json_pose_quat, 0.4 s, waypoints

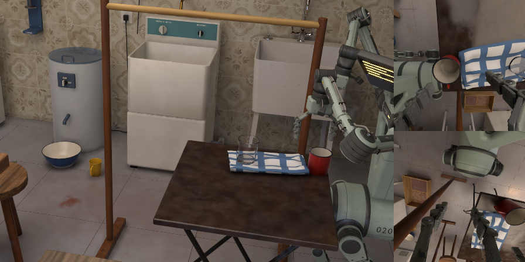R 331 -50 942, 14 -2 -99, 0 100 -2, 60. L 396 165 905, 2 -1 -100, 98 22 2, 116. Camera 584 1843 1664, 13 -90 -42, -98 -17 6
{"right": {"position": [0.331, -0.050, 0.942], "rotation": [0.072, -0.001, 0.997, -0.010], "gripper": 0.060}, "left": {"position": [0.396, 0.165, 0.905], "rotation": [0.012, 0.625, 0.780, 0.001], "gripper": 0.116}}

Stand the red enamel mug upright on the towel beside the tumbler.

{"left": {"position": [0.359, 0.165, 0.904], "rotation": [-0.003, 0.708, 0.706, -0.001]}}
